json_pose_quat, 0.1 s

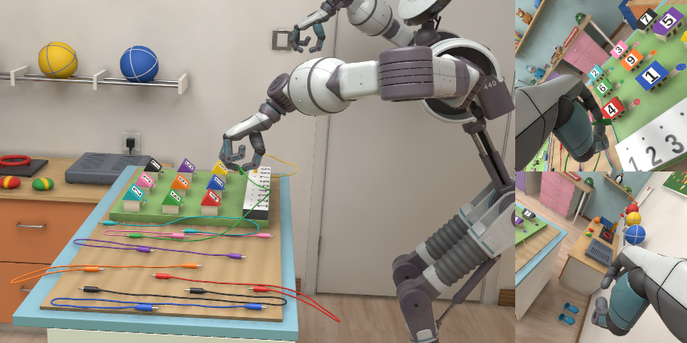R 523 -457 401, -1 0 -100, 100 0 -1, 8, tips 24 38 133, 27 78 136, 8 54 93. L 662 357 157, -1 26 -97, -100 -6 0, 0, tips 24 -44 133, 28 -71 135, 8 -56 80. Base. Camera 457 2134 688, 8 -96 -28, -99 -10 5
{"right": {"position": [0.523, -0.457, 0.401], "rotation": [0.004, -0.707, -0.707, 0.000], "gripper": 0.008, "thumb": [0.024, 0.038, 0.133], "index": [0.027, 0.078, 0.136], "middle": [0.008, 0.054, 0.093]}, "left": {"position": [0.662, 0.357, 0.157], "rotation": [0.090, -0.724, 0.678, 0.093], "gripper": 0.000, "thumb": [0.024, -0.044, 0.133], "index": [0.028, -0.071, 0.135], "middle": [0.008, -0.056, 0.080]}, "base": [0.000, 0.000, 0.000]}

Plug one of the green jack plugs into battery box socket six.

{"right": {"thumb": [0.024, 0.039, 0.133], "middle": [0.008, 0.054, 0.092]}, "left": {"position": [0.662, 0.334, 0.157], "rotation": [0.122, -0.665, 0.729, 0.110], "thumb": [0.025, -0.047, 0.131], "index": [0.028, -0.067, 0.134]}}
